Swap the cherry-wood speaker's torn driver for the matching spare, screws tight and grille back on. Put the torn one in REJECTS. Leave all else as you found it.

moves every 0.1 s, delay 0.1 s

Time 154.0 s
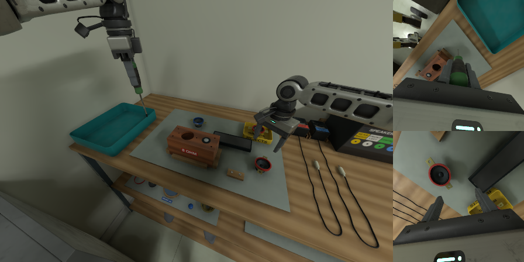C540 R565591339500600501438499578076e610533284 L448541363501600500477500597029e422499297 E500540

R491509465499477500500
R494513478499487500500
R497512491500494501500
R499507497
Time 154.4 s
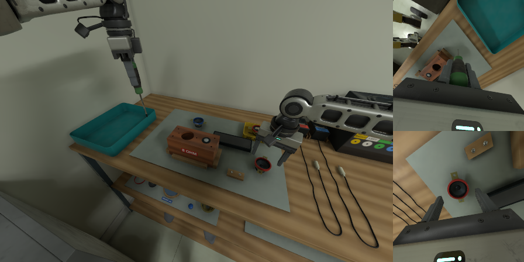C540 R562596327500600501418499557076e615534278 L448541363501600501477500597029e422499297 E500540

hold
hold
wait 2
R500506501499500499500
R500513501498501498500
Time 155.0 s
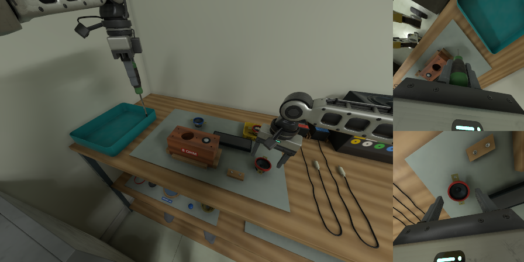C540 R562597327499600501417499556076e616535278 L448541363501600501477500597029e422499297 E500540

R500516500
R500514500500500500500
hold
R500502500
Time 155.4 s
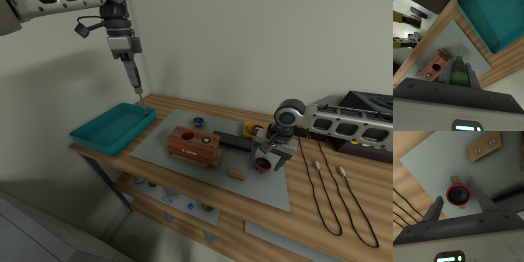C540 R562602327501600499418501557076e614537279 L448541363501600501477500597029e422499297 E500540

hold
R500500500500500500494
hold
hold
